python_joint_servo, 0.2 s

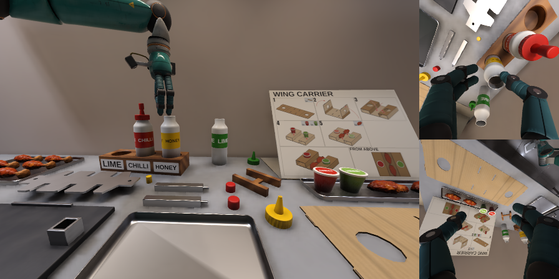R joints 94 86 -51 103 -65 81 69, 492 -237 249, 18 42 -89, -91 41 1, 82, tips 0 -50 145, 12 49 147, -12 49 147. L joints 104 100 -75 102 -72 96 94, 434 418 197, -1 0 -100, 39 92 0, 38, tips 0 28 145, 12 -27 147, -12 -27 146. Torso joints 444. Base. Head 37 11. Camera 180 56 189, 79 59 -19, 60 -80 0
right.servo_j([1.636, 1.502, -0.893, 1.802, -1.127, 1.421, 1.196])
right.gripper.move(0.082)
right.move_thumb(0.000, -0.050, 0.145)
right.move_index(0.012, 0.049, 0.147)
right.move_middle(-0.012, 0.049, 0.147)
left.servo_j([1.823, 1.737, -1.311, 1.784, -1.264, 1.667, 1.647])
left.gripper.move(0.038)
left.move_thumb(0.000, 0.028, 0.145)
left.move_index(0.012, -0.027, 0.147)
left.move_middle(-0.012, -0.027, 0.146)
torso.move(0.444)
base.move(0.000, 0.000, 0.000)
head.move(0.640, 0.191)

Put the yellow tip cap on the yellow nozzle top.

right.servo_j([1.636, 1.500, -0.894, 1.800, -1.128, 1.422, 1.195])
right.gripper.move(0.083)
left.servo_j([1.765, 1.828, -1.323, 1.978, -1.261, 1.559, 1.864])
left.move_thumb(0.000, 0.029, 0.145)
